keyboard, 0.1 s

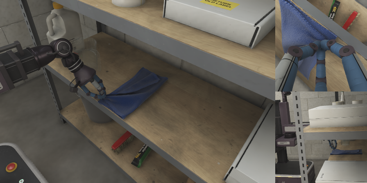R -146 616 663, 54 84 -10, -56 45 69, 1, tips 0 -7 147, 8 2 147, -10 5 148. Camera 1176, 1 67 74, 100 -1 0

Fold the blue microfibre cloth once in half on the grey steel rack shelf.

> x1
